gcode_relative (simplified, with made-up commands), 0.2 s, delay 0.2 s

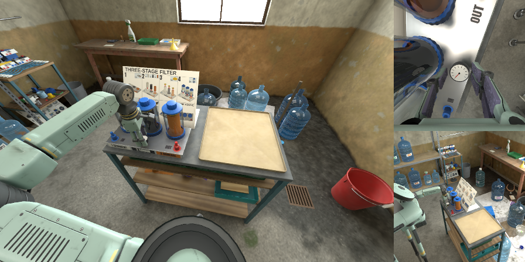R 706 182 76, 10 -3 -99, -99 5 -10, 52. Camera 237 -10 557, 70 -9 -70, -12 -99 0

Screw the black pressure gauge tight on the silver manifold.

G91 G1 X0.0 Y0.0 Z0.0 A-0.5 B0.3 C5.9 S37.9
